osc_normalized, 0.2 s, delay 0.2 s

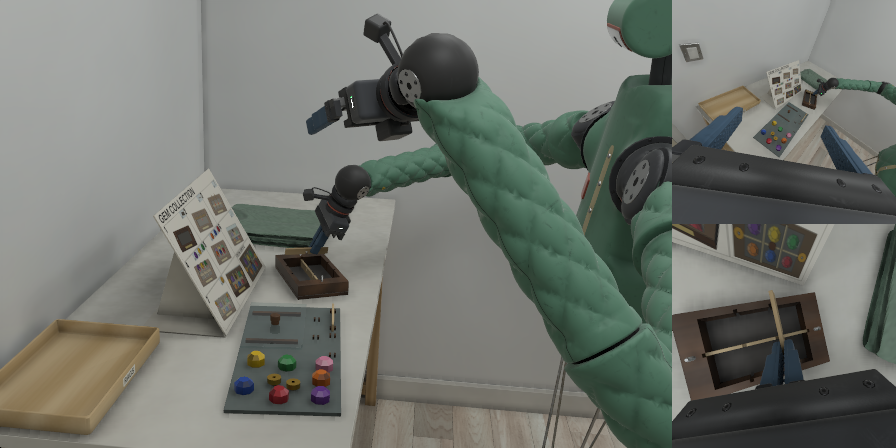R 739 -383 80, 45 -11 -89, 39 -87 31, 4. L 572 468 568, 50 -76 -41, -83 -56 2, 110. Base. Camera 477 1511 758, 10 -95 -30, -99 -12 3

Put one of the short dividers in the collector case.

[0.001, -0.001, -0.056, 0.011, -0.014, 0.000, 1.00, 0.000, 0.000, 0.000, 0.000, 0.000, 0.000, -1.00, 0.000, 0.000, 0.000]
